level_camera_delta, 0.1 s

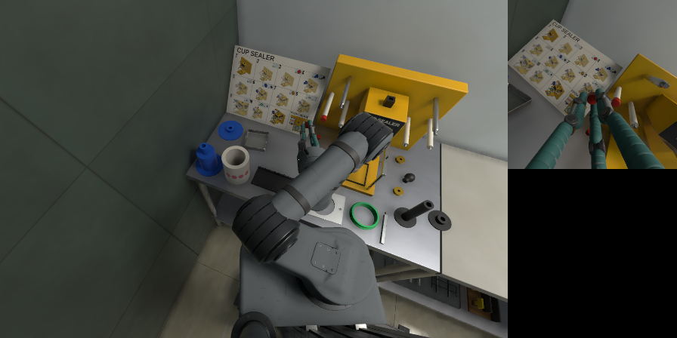R 201 648 557, 4 9 99, 27 -96 8, 19. Base. Head -1 60. Camera 840, 0 87 50, 100 0 0

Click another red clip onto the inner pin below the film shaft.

R554507485506521498481 B500500500
